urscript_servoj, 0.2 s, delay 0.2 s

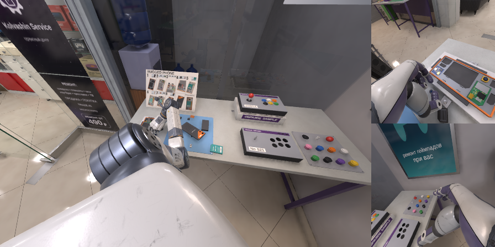R joints 79 53 -66 139 -147 89 -43, 529 -134 416, 58 58 -57, 73 -68 7, 96, tips 15 -12 123, 21 106 124, 4 106 125, -13 107 122, -28 104 102. L joints 23 12 63 83 -58 -112 126, 215 648 44, -11 35 -93, 94 33 1, 10, tips 18 -29 106, 18 -65 108, 6 -43 74, -10 -40 66, -21 -39 60. Torso joints 811. Base. Head 57 46. Camera 94 67 671, 37 58 -72, 84 -54 0
servoj([1.3812, 0.9329, -1.1580, 2.4185, -2.5676, 1.5452, -0.7472]) # right
rq_move(0) # right
set_thumb([0.015, -0.012, 0.123]) # right
set_index([0.021, 0.106, 0.124]) # right
set_middle([0.004, 0.106, 0.125]) # right
set_ring([-0.013, 0.107, 0.122]) # right
set_little([-0.028, 0.104, 0.102]) # right
servoj([0.4064, 0.2155, 1.0975, 1.4538, -1.0198, -1.9496, 2.2058]) # left
rq_move(228) # left
set_thumb([0.018, -0.029, 0.106]) # left
set_index([0.018, -0.065, 0.108]) # left
set_middle([0.006, -0.043, 0.074]) # left
set_ring([-0.010, -0.040, 0.066]) # left
set_little([-0.021, -0.039, 0.060]) # left
set_torso([0.811])
set_base([0.000, 0.000, 0.0000])
set_head([1.0021, 0.8037])

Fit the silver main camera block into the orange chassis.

servoj([1.3782, 0.9370, -1.1580, 2.4190, -2.5688, 1.5394, -0.7474]) # right
servoj([0.6520, 0.2314, 1.3637, 1.2441, -1.2616, -1.9075, 2.4606]) # left
rq_move(229) # left
set_ring([-0.010, -0.040, 0.065]) # left
set_little([-0.022, -0.039, 0.059]) # left
set_base([0.000, 0.000, -0.0001])
